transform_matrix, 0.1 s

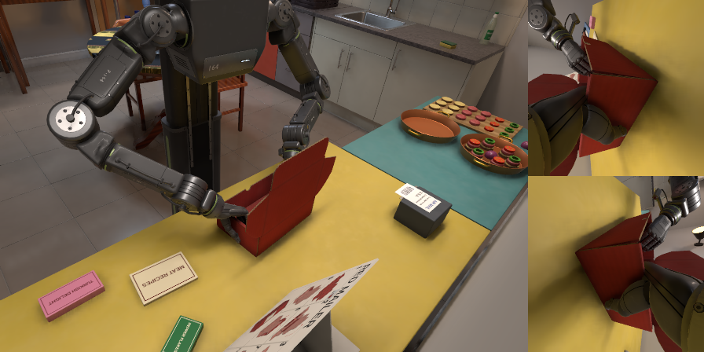R 440 -201 23, 56 4 -83, -9 100 -2, 3, tips 13 29 105, 18 44 105, 5 45 105, -10 45 102, -24 44 93. L 416 24 22, 55 7 -83, -11 99 1, 4, tips 11 -26 104, 17 -42 104, 4 -43 104, -10 -43 102, -24 -43 92. Base. Camera 915 -619 718, -56 57 -61, 67 74 8
right matrix: -0.826 -0.094 0.556 0.440 -0.089 0.995 0.036 -0.201 -0.557 -0.020 -0.830 0.023; gripper: 0.003; thumb: 0.013 0.029 0.105; index: 0.018 0.044 0.105; middle: 0.005 0.045 0.105; ring: -0.010 0.045 0.102; little: -0.024 0.044 0.093
left matrix: -0.825 -0.115 0.554 0.416 -0.090 0.993 0.072 0.024 -0.558 0.009 -0.829 0.022; gripper: 0.004; thumb: 0.011 -0.026 0.104; index: 0.017 -0.042 0.104; middle: 0.004 -0.043 0.104; ring: -0.010 -0.043 0.102; little: -0.024 -0.043 0.092
base: 0.000 0.000 0.000

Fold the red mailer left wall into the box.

right matrix: -0.816 -0.106 0.568 0.440 -0.086 0.994 0.062 -0.199 -0.572 0.001 -0.820 0.017; gripper: 0.000; thumb: 0.018 0.068 0.082; index: 0.016 0.026 0.095; middle: 0.004 0.035 0.099; ring: -0.010 0.040 0.100; little: -0.023 0.040 0.091
left matrix: -0.815 -0.106 0.569 0.418 -0.087 0.994 0.060 0.024 -0.572 0.000 -0.820 0.011; gripper: 0.000; thumb: 0.014 -0.044 0.098; index: 0.017 -0.035 0.101; middle: 0.004 -0.040 0.103; ring: -0.010 -0.041 0.101; little: -0.023 -0.042 0.092
